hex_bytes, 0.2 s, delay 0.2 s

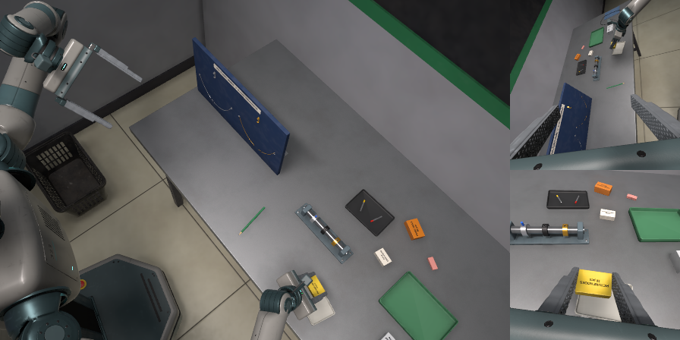R 271 1291 243, 59 73 33, 48 1 -88, 59. L -288 839 606, 74 66 -14, -53 43 -73, 128. Base. Camera 2244, 5 89 45, 100 -6 0

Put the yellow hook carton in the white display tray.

7528138B37F77FC80A92F800800800800800800000800800800
